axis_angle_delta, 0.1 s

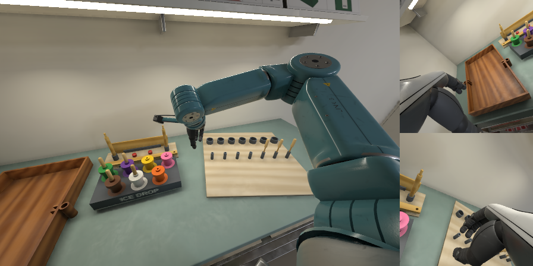R 499 -294 202, 4 -3 -100, 58 -82 4, 31, tips 15 24 124, 24 70 126, 7 70 125. L 388 391 316, 0 0 -100, -100 0 0, 96, tips 15 12 123, 21 -106 124, 4 -106 125. Base. Head -38 33. Camera 170 -55 504, 66 -52 -54, -62 -79 0

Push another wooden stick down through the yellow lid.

right position: -1.9 -5.3 -0.5; rotation: 0.08 0.10 -0.99 3.7; gripper: 3.1; thumb: 0.0 0.0 0.0; index: 0.0 0.0 0.0; middle: 0.0 0.0 0.0
left position: 0.0 0.0 0.0; rotation: 0.79 0.61 -0.06 0.1
